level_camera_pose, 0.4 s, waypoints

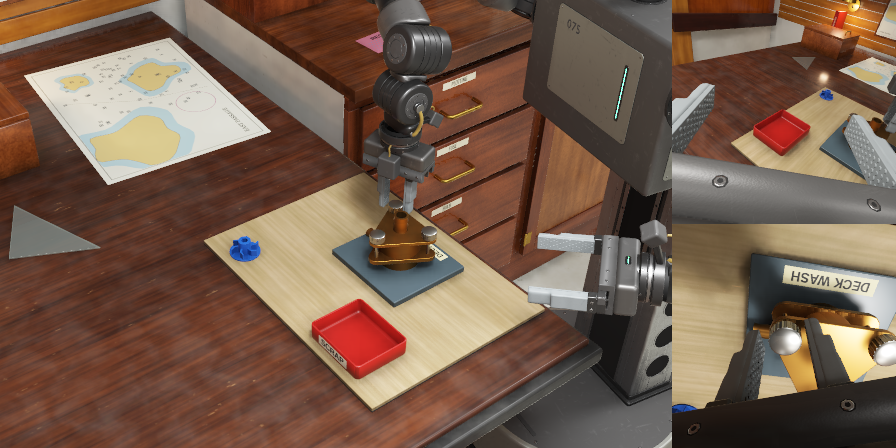R 111 965 1297, 0 100 0, 85 0 -52, 35. L 278 809 947, -96 11 27, 27 5 96, 110. Base. Camera 1065, 1 62 79, 100 -1 0
R528741574500600500585500448035 L570702487404511527527505596110 B500500500

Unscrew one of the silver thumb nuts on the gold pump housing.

R528741574500600500592500540015
